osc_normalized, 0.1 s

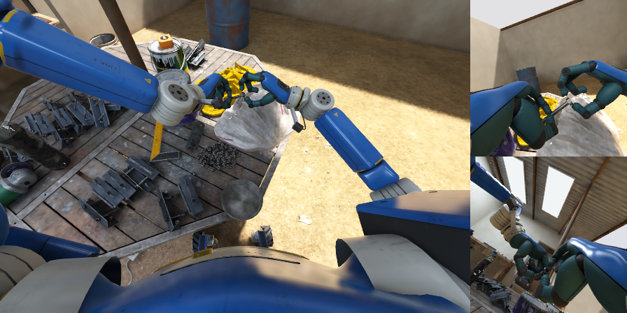R 546 -54 302, 22 87 -44, 24 39 89, 11, tips 18 29 106, 18 65 108, 7 43 74. L 555 -22 278, 23 -58 -78, -95 5 -32, 0, tips 18 -37 106, 19 -53 109, 7 -45 62. Camera 122 -6 635, 53 -4 -85, -7 -100 0

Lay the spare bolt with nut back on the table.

[-0.004, -0.001, 0.001, -0.065, -0.268, 0.143, 0.78, 0.000, 0.000, 0.000, 0.000, 0.000, 0.000, 0.000, 0.000, 0.000, 0.000, 0.001, 0.000, 0.000, 0.000, 0.000, 1.00, 0.000, 0.000, 0.000, 0.000, 0.000, 0.000, 0.000, 0.000, 0.000]
